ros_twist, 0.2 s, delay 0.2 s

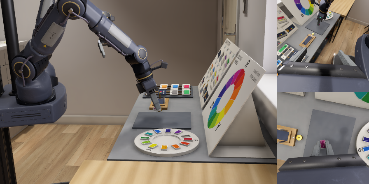R 540 -298 59, 34 -1 -94, -3 -100 0, 18. L 429 49 233, 13 -73 -68, -99 -13 -5, 110. Camera 234 -1562 453, 18 95 -25, 98 -19 -4

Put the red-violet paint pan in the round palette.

right_twist: {linear: {x: 0.037, y: -0.211, z: 0.008}, angular: {x: -0.01, y: -0.03, z: 0.15}}
right_gripper: {position: 0.000}
left_twist: {linear: {x: 0.000, y: 0.000, z: 0.000}, angular: {x: 0.00, y: 0.00, z: 0.00}}
left_gripper: {position: 0.110}
